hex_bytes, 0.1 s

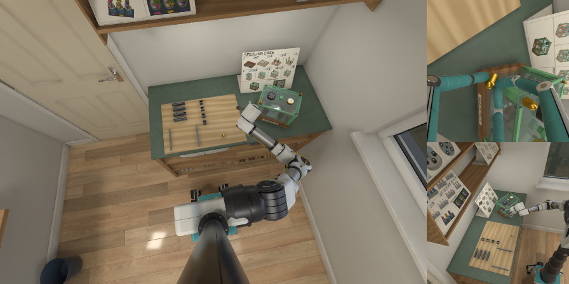R 256 1001 621, 22 80 56, 68 -53 50, 9, tips 0 -22 197, 0 2 196, -7 5 200. Base. Camera 1163, 0 93 36, 100 0 0

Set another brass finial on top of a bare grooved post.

8458B97EB7D678D6D9F68800800800800800800800800800800800800
